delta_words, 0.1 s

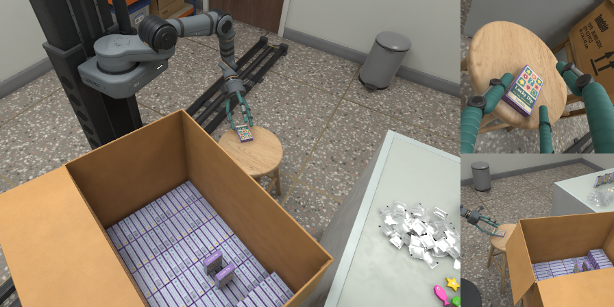R 105 957 966, 26 42 -87, 12 -91 -41, 84. Base. Camera 1469, 4 77 64, 100 -5 0

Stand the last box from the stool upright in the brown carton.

R right 2 down 16 near 6 tipaway 0 B500500500
